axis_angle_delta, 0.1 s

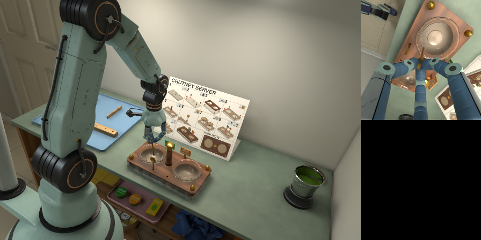R 363 -22 179, 0 1 -100, 100 -2 0, 2, tips 0 -11 146, 7 4 144, -7 4 145. Base. Camera -315 -467 831, 74 36 -56, 48 -87 7

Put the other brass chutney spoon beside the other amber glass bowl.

position: -1.4 -5.2 -0.3; rotation: -0.37 0.28 -0.88 1.0; gripper: 0.0; thumb: 0.0 1.3 -0.7; index: -0.5 -0.7 -0.4; middle: 1.1 -1.1 -0.9
